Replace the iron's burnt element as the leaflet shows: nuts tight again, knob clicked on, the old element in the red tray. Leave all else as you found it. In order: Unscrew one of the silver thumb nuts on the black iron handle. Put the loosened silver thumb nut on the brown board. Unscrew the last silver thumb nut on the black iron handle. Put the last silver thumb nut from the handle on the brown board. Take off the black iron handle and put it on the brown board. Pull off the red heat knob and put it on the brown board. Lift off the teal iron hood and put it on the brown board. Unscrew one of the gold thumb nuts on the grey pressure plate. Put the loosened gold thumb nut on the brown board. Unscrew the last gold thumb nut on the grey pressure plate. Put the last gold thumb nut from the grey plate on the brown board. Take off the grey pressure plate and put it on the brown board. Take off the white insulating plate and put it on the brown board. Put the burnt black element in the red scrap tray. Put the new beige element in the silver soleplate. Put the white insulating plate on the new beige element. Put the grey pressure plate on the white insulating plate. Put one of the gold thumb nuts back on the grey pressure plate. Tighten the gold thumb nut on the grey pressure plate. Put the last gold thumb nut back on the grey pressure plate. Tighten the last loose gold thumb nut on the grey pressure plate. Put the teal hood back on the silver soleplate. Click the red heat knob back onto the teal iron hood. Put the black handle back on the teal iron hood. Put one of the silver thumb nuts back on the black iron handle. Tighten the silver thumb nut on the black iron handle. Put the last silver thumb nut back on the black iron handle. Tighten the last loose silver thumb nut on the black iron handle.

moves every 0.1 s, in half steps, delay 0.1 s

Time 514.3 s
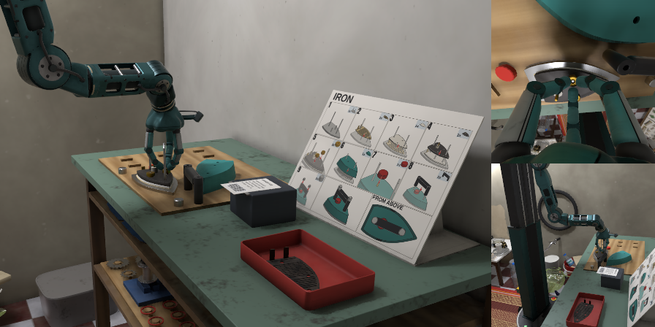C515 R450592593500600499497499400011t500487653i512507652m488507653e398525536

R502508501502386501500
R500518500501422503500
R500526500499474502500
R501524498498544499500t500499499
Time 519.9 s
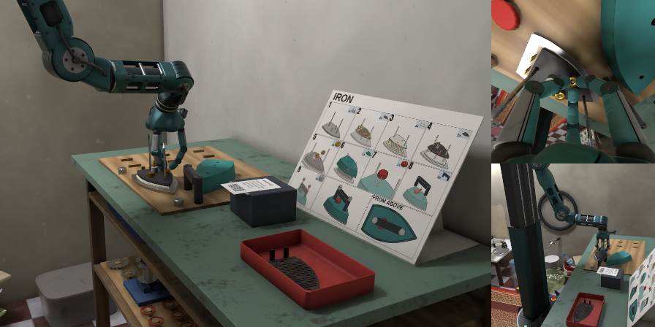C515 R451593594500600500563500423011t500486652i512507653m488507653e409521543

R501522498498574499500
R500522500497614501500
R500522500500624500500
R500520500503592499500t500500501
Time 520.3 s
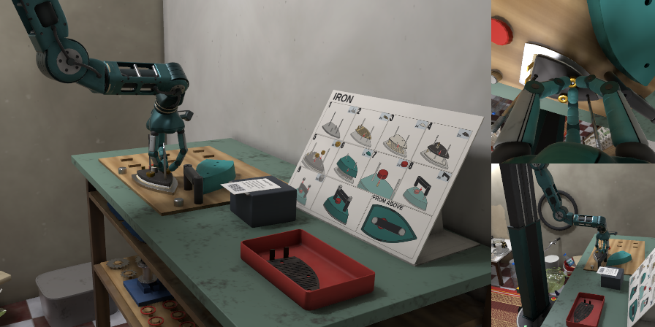C515 R451593594500600499532499405011t500486652i512507652m488507651e404523540

R500520500501546498500m500500502
hold
hold
Rm499500502
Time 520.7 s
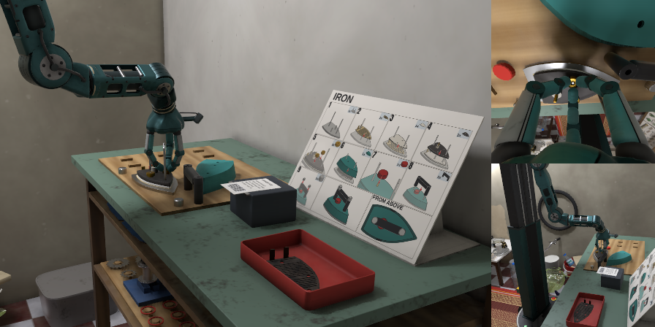C515 R451593594500600500491500400011t500486653i512507652m488507652e398525536

R500522500500502500500
R500522500500528500500m499501503
R500522500498564499500
R500520500498582499500
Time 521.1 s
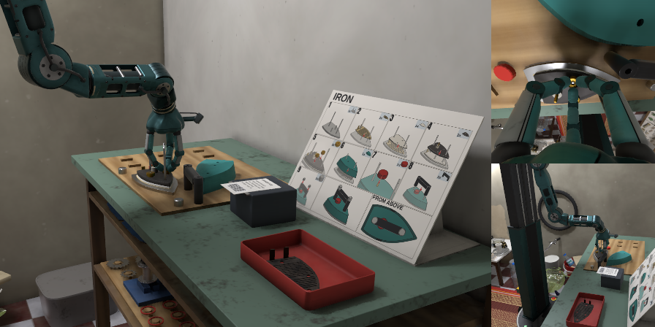C515 R451593593500600500485500401011t500486653i512507652m488507652e397525536

R500510500501566498500
R502502501501536498500
R502500501501484498500t500501499m497502502
R502502501500440500500
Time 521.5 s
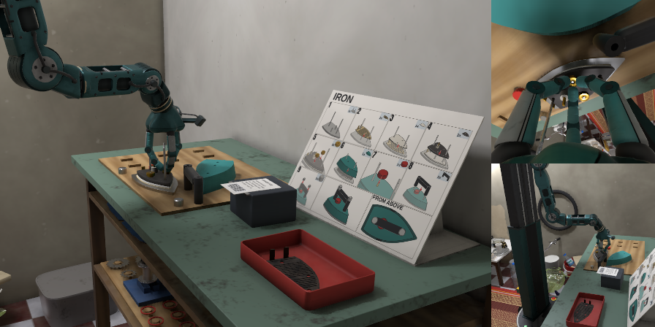C515 R450592593499600500445500417011t500486653i512507653m489506653e393526534

R500504500500412500500m500500499
R500504500501394498500
R504504502501382498500t500499500m501499498
R504506502500376500500
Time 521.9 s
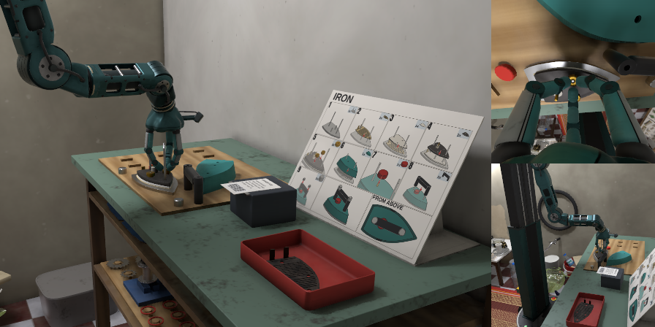C515 R450592593500600499498499400011t500487652i512507653m488507654e398525536

R504510502502384501500
R502520501501422503500
R500526500499474502500
R501522498498544499500
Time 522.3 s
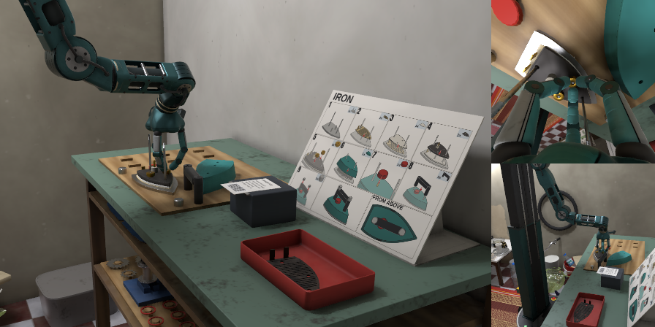C515 R451593594500600500569501427011t500486652i512507652m488507652e410520544

R501522498498598499500
R500522500498624499500m499500502
R500522500500624500500
R500520500501614498500t500501500
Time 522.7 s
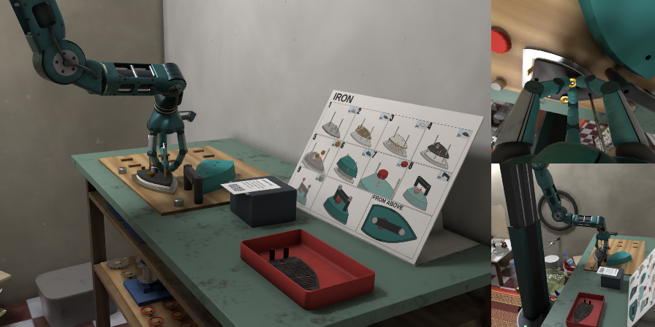C515 R451593594500600499521499402011t500486652i512507652m488507651e403523539

R500520500501602498500
R500514500501580498500m499501503
R500504500501554498500i499500500
R500498500501510498500
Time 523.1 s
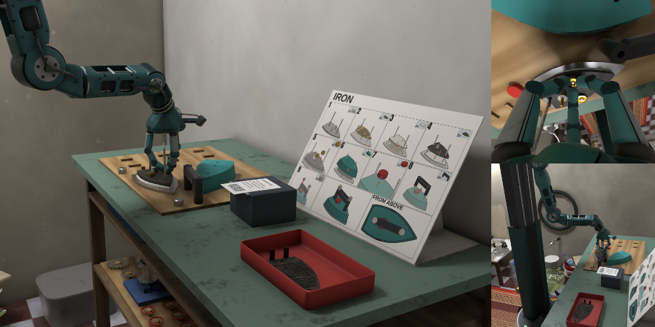C515 R451593593499600500452500412011t500486652i512507652m489506652e394525535

R502500501501460498500m498501502
R502502501501424498500m500500499
R500504500501402498500
R500506500500386500500
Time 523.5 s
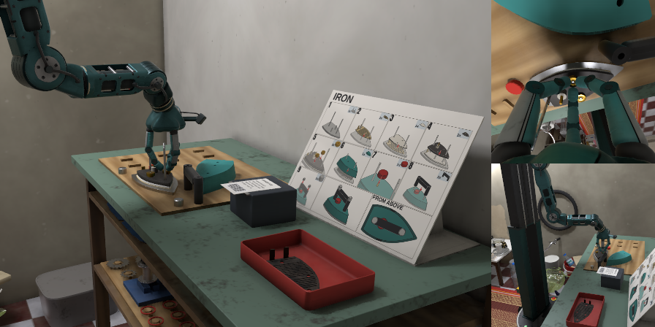C515 R450592593500600500478500403011t500487652i512507652m488507653e397525536

R504506502500378500500
R505506502502376501500
R502514501502402501500
R500524500499442502500
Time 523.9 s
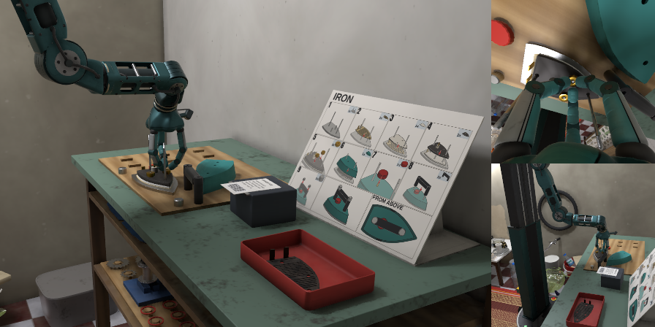C515 R451592594501600500550500414011t500487652i512507652m488507653e406522541

R498524499497510501500
R500522500498576499500
R501522498500614500500
R499522497500626500500t500499500
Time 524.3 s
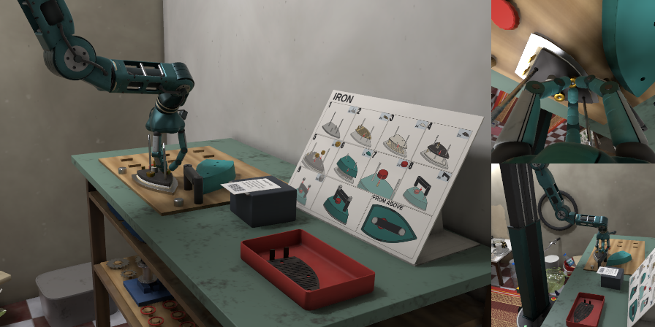C515 R451593594500600500551500414010t500487652i511507652m488507652e407521542

R498522499500620500500i501500501
R498522499500606500500
R498520499500594500500t500500501m499500502
R500510500501568498500
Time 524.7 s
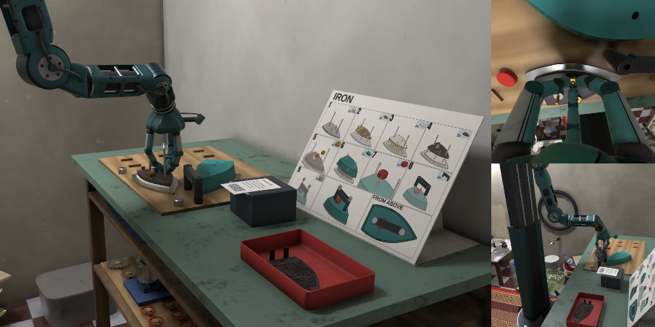C515 R451593594499600500472500404011t500486652i511507652m488507651e396525536

R500500500501534498500i501501501
R500500500501484498500
R500502500501440498500
R500504500500412500500
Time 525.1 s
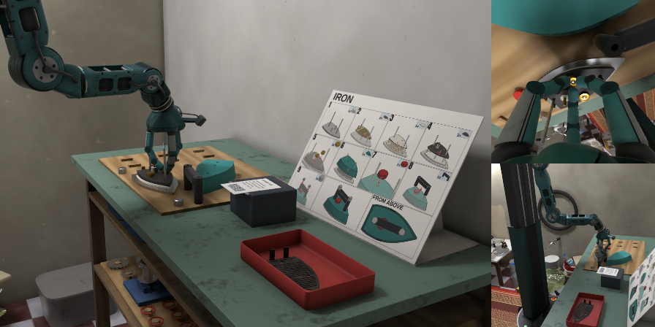C515 R450592593500600500455500411012t500486653i512507653m488507653e394526534

R502504501500394500500m500500499
R504504502501382498500
R504506502500376500500
R502510501502386501500
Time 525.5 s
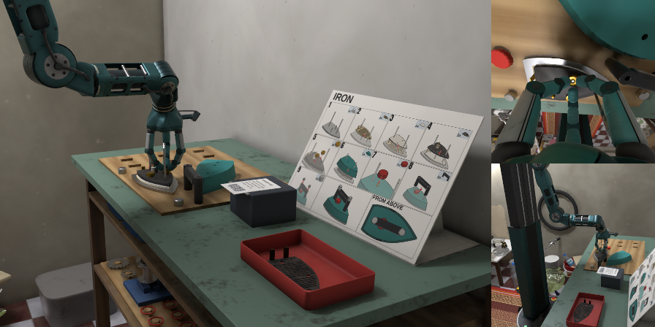C515 R450592593500600499519499402012t500486653i512507653m488507653e401524538

R502518501501422503500
R500524500499474502500
R501522498498544499500
R501522498498598499500i499500500m501500501
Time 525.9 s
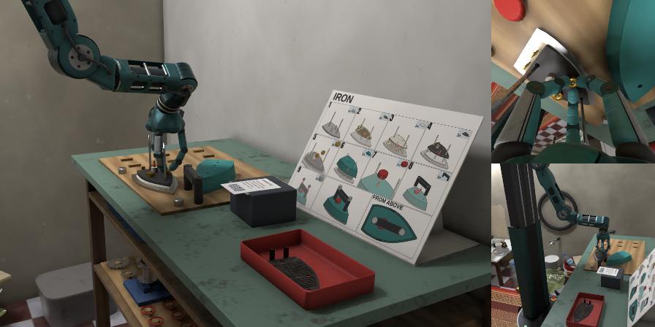C515 R451593594500600500568500427012t500486653i512507653m487507652e410520544

R501522498498622499500t500500499
R501522498500624500500
R498522499500614500500
R498522499500602500500
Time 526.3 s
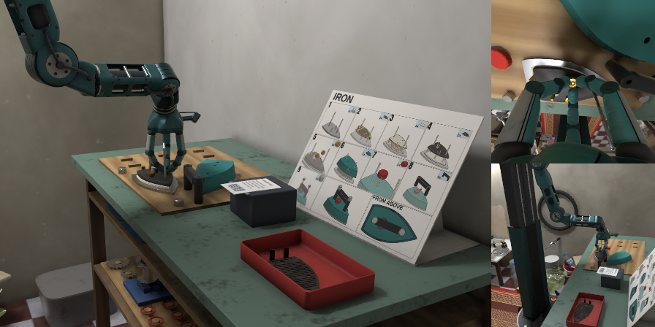C515 R451593594500600500500500400012t500486652i512507652m488507652e400524537

R500514500501582498500
R500504500501554498500m501500502
R500498500501510498500
R500500500501460498500
